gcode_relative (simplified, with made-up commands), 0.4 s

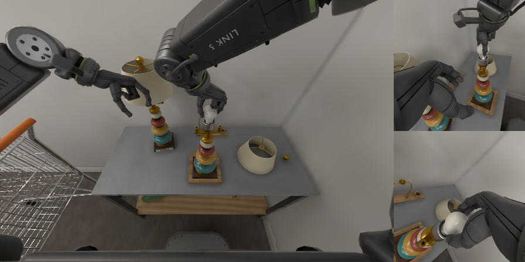R 453 -38 390, -1 0 -100, 49 -87 0, 39, tips 12 13 104, 20 65 106, 5 65 106, -8 36 47, -18 35 43. L 429 167 425, -32 -36 -88, -75 67 -1, 47, tips 12 -9 105, 20 -69 105, 5 -69 105, -8 -34 55, -18 -32 50. Base. Head 0 48. Camera 132 2 657, 67 0 -74, 0 -100 0

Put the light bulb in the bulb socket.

T1 G91 G1 X-0.2 Y-0.7 Z0.1 A0.5 B0.1 C47.2 S45.8
T1 M100 (thumb) -0.1 -1.9 0.0
T1 M100 (index) 0.2 4.6 0.2
T1 M100 (middle) -0.1 4.3 0.3
T2 G91 G1 X-0.1 Y-0.4 Z0.1 A0.0 B0.0 C0.0 S47.3
